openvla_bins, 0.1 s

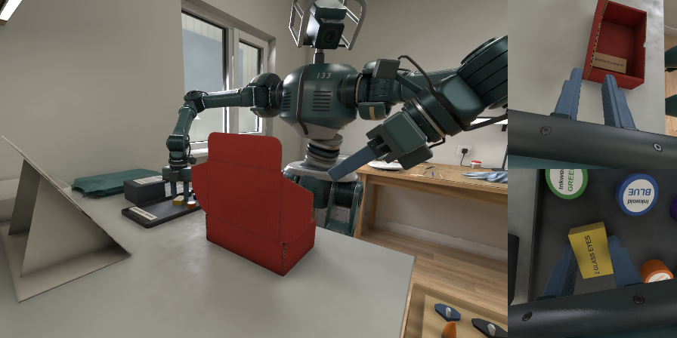R -278 112 889, -2 98 22, 99 5 -14, 35. L 141 2 381, -62 51 60, 60 -18 78, 24. Base. Camera 1127, 2 -98 -22

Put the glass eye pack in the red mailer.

128 120 126 128 128 128 71 128 128 128 128 128 128 55 128 128 128
